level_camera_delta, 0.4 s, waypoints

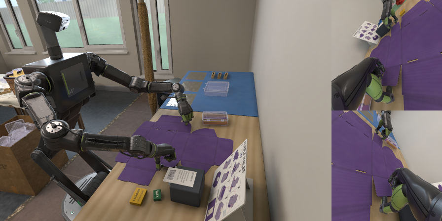R -40 635 705, 20 98 2, 70 -16 70, 28, tips 15 16 108, 16 76 108, 6 43 74, -10 40 66, -21 39 60. L 69 635 1029, 15 98 -14, -14 16 98, 28, tips 16 -16 108, 16 -76 107, 6 -44 74, -10 -40 66, -21 -39 60. Base. Camera 658, -3 46 89, 100 8 0

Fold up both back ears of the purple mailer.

R508466528501501501497t503504498i500499500m501500500r500500500l500500500 L490466472498500501496t502497499i500500500m500500500r500500500l500500499 B500501500
